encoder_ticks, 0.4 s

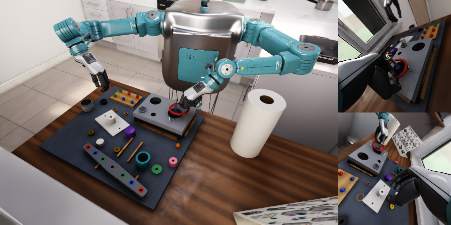R joints 74 74 -46 96 107 -82 -36, 469 -377 186, 1 -1 -100, 55 83 -1, 27, tips 15 26 124, 24 68 125, 6 67 125. L joints 100 30 -98 115 67 -44 44, 439 -25 96, -4 -15 -99, -59 80 -10, 0, tips 17 -36 106, 19 -53 108, 7 -45 63. Torso joints 304. Base. Camera 1066 -28 650, -72 -9 -68, -14 99 2
2887,2892,1525,3140,3266,1119,1641,27,15,26,124,24,68,125,6,67,125,3189,2394,927,3356,2806,1547,2547,0,17,-36,106,19,-53,108,7,-45,63,304,0,0,2048

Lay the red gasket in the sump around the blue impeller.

2886,2892,1525,3140,3266,1120,1641,27,15,26,124,24,68,125,6,68,126,3151,2391,914,3350,2754,1561,2559,0,18,-41,104,19,-49,106,7,-45,62,304,0,0,2048
